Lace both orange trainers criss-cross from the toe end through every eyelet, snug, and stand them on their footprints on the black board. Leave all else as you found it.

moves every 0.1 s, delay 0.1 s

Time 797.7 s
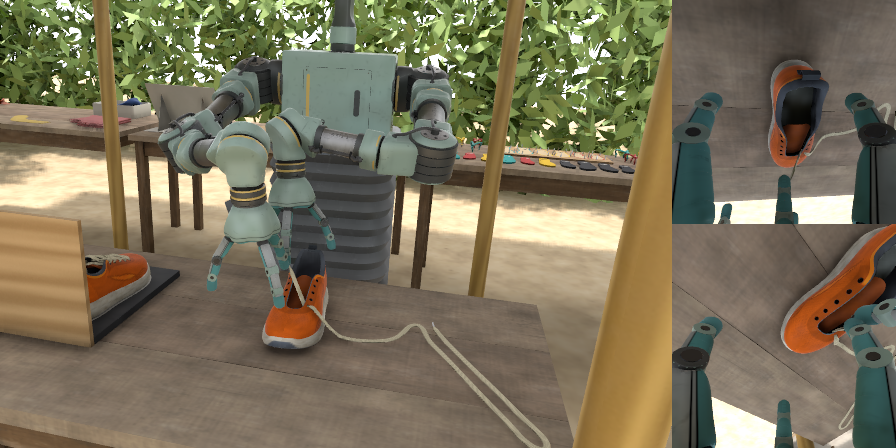C518 R467600475509599506600490502142t500418646i570541647m429541647e426552530 L481600516507599490593497537142t500582647i571459647m430460647e546548511

R475486517501502501500 L478486509500504502500
R474487518501503501500i519505490 L478488510500504501500
R474487519501503501500i519505489 L478488510499503502500m485489490
R473488519501502501500 L477488510499503502500
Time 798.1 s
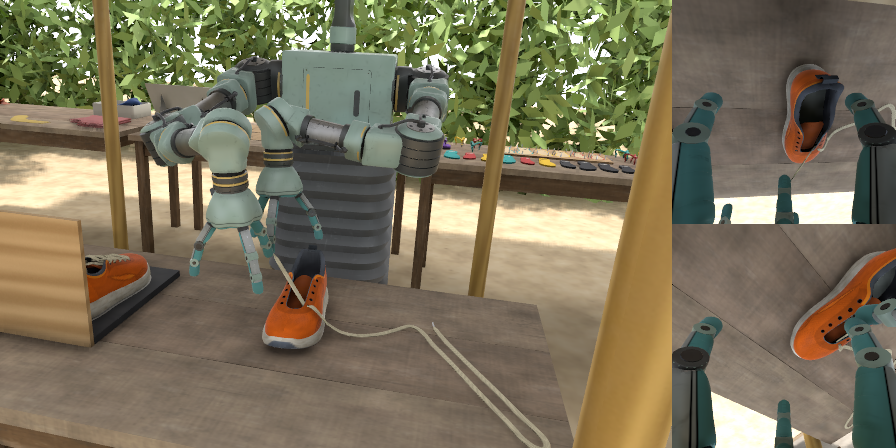C518 R458596479508600506600492498142t500418646i570541647m429541647e416550533 L473596521505599490594498533142t500582647i571459647m430460647e539545512

R471488520502502501500i519506489 L475488511500504502500m485490490e477498505
R469489521502503501500 L473489513500504502500m484490490e473500507
R467489522502503501500 L471490513500505502500m483490490
R466489523501503501500 L471490514500505502500
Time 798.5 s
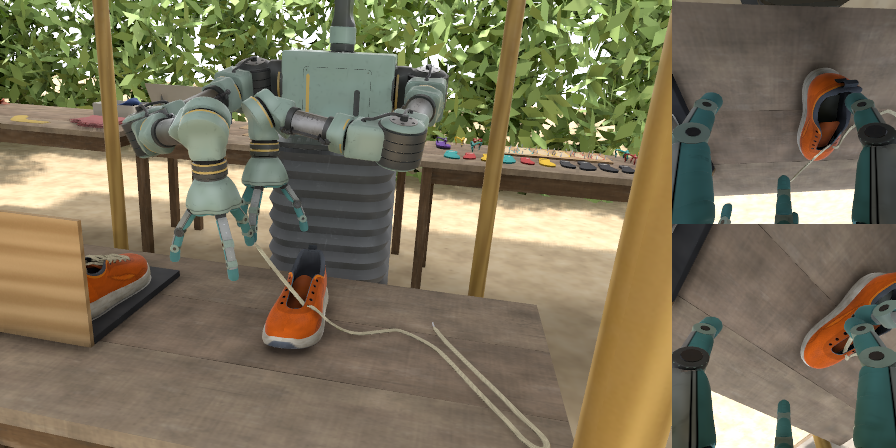C518 R448593485507600506600494493142t500418646i570540647m429541647e405547537 L465593525503599490596500529142t500582647i571459647m430460646e531543513

R466489523501503501500 L471490513500505502500
R467489523501503502500i520507489 L471489514500504502500m483490491
R467489523502503502500e474494518 L471490513500504502500e473500511
R468492522502503502500 L472492513499504502500e474503512
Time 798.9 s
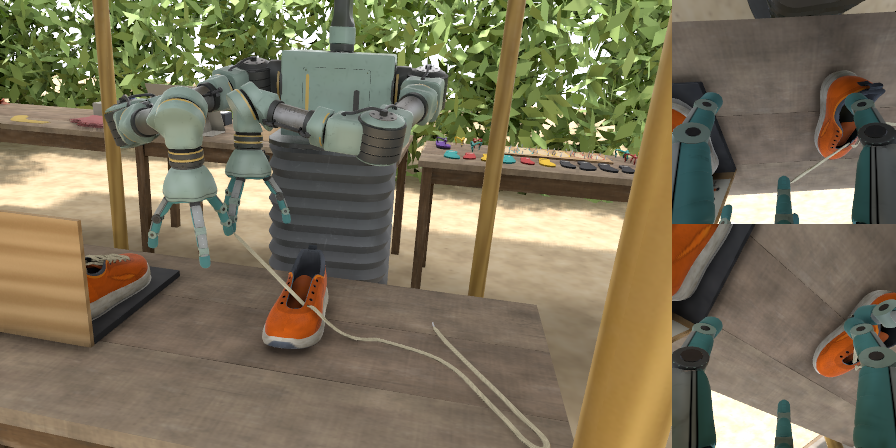C518 R436590491505600506599496488142t500418646i570540647m429541647e394544544 L455590531501600491597502524142t500582647i571459647m429459647e522541516

R473504520502503501500 L476505510499504502500
R479519517502503501500 L482519507500504502500m484490489
R483531515i521507488 L486530504500504502500
R486536513501502501500 L489536503500503502500
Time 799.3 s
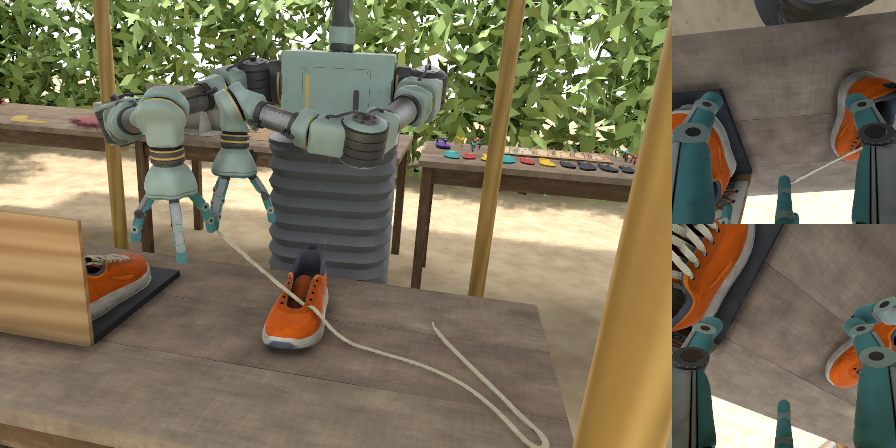C518 R426593497503600507599498483142t500418646i570541647m429541647e387544551 L446593536498600491598503519142t500582647i571459647m429460647e514544520

R491540510 L492541502500502501500e496543517
R496545508 L495546500e499546519
R500549506499499500500i521507488 L497549499501501500500e501546520
R502550506498499500500i522507488 L499549497501500500500e502543521
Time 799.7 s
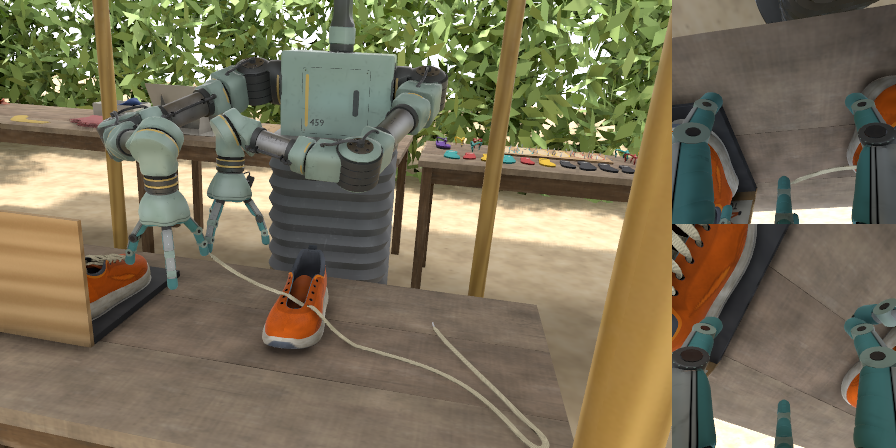C518 R422607499502600507598499481142t500418646i570540647m429541647e385553555 L443607538497600492598504517142t500582647i571459647m429459647e513557526

R502546505498499500500i522508488 L500546497502500499500
R502540504498499501500 L501540498502500499500m485489490
R500526498 L504526502
R498512492499499500500 L507513508
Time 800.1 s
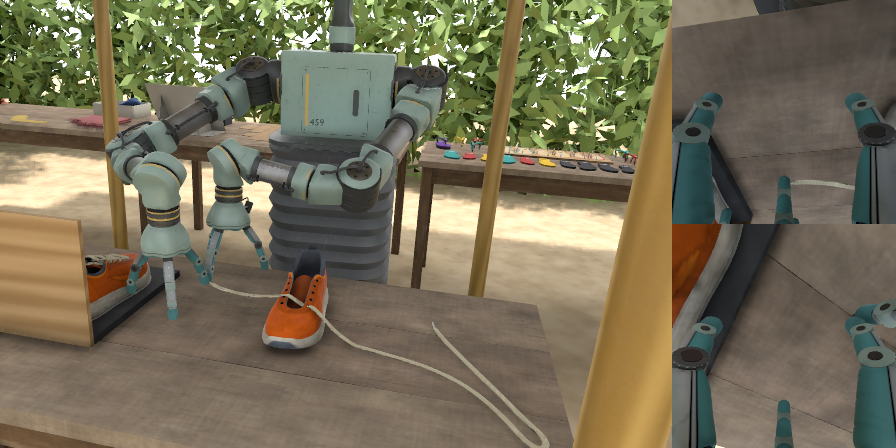C518 R421622499501600504598500481142t500418646i572541647m429541647e388564559 L443622538498600495599503517142t500582647i571459647m429459647e514569532

R496501487 L510501513500500500500m485490490
R494495486 L510496516
R495489489i509504494 L508490513m493496495
R497483492i501501499 L506485508m499500500
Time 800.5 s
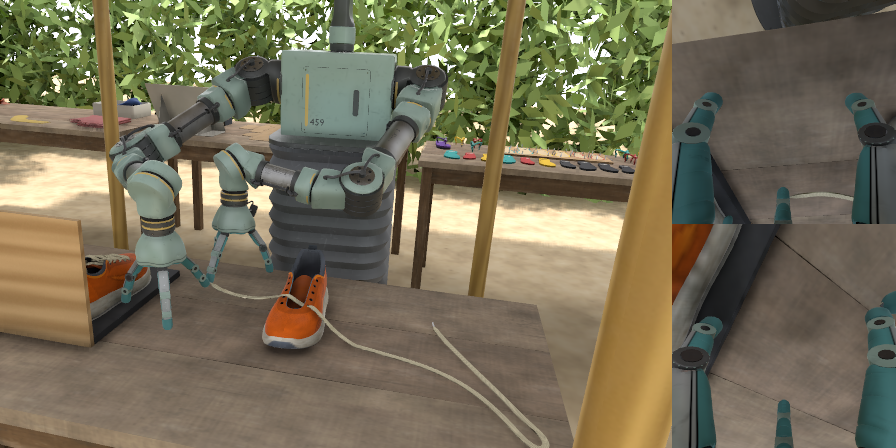C518 R419624495501600504598500481142t500418646i589547637m429541647e390566558 L446624542498600495599503517142t500582647i571459647m416450638e515572532

R499479497i487495508 L503480504m510507507
R500479500i483494510 L502479502m513509508
R501484501i485495508 L501484502m511507507
R501491501i491497504 Lm506504504
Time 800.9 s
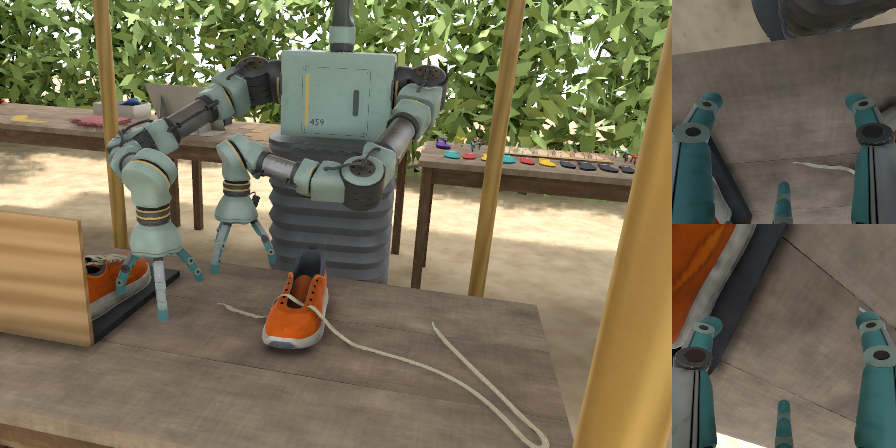C518 R418618494501600503598499482142t500418646i577543644m429541647e389562556 L447618543498600495599503517142t500582647i571459647m425456644e515568530

L501496501m503502502
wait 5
L502498501
hold
hold
hold
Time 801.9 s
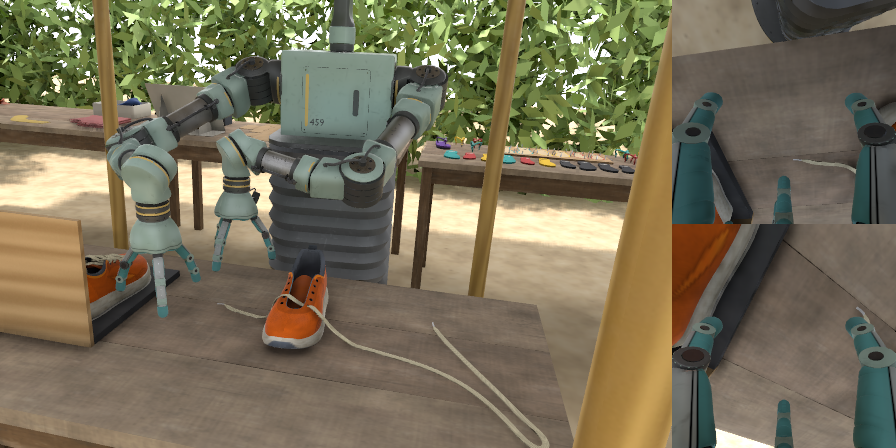C518 R418616494501600504598500482142t500418646i571541647m429541647e389561556 L447617543498600496599502517142t500582647i571459647m429459647e515566529

R501481501t500504500i496498500m504498500 L501482500t500496500i496502500m504502500e498491496
R501467501t500512500i490494500m510494500 L504466499t500488500i489506500m511506500e499478489
R501466501499499500500t500512500i490494500m510495500 L518453492
R501480503t500510500i491494500m509495500 L536453485t500491499i491505499m509505499
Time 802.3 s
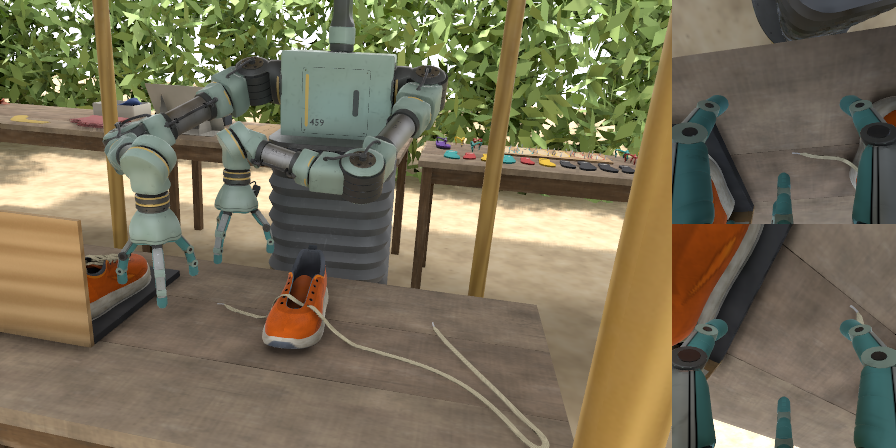C518 R418610493501600503598499482131t500426647i564537647m436537647e388558555 L447610543498600496599503517130t500573647i563463647m437463647e515563527

R502493503500498500500t500506500i491494500m509495500 L550457478501500500500t500494499i491505499m509505499
R503497503500498500500t500505500i491495500m509495500 L555462476t500495500i490506500m509506500e550470471
R503498503500497500500t500505500i491495500m509495500 L556466475t500494500i490506500m510506500e553475476
R502497505500497500500t500506500i490495500m509495500 L556470476501500499500t500493500i489506500m511506500e554479481
